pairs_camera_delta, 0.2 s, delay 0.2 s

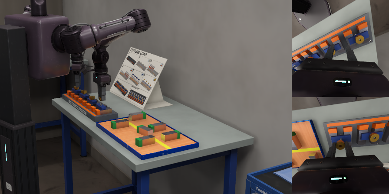R -222 1 2331, 1 96 28, -47 -24 85, 29. L -374 -72 2556, 0 96 28, 3 -28 96, 39. Base. Camera 744, 0 -96 -28

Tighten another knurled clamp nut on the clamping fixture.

R: position x=-5 y=+0 z=+1 rotation rx=-0.1 ry=-1.1 rz=+0.2 grip=-10 | L: position x=+31 y=+8 z=-28 rotation rx=-0.1 ry=-33.3 rz=-9.6 | base forward=+0 left=+0 turn_left=+0.0
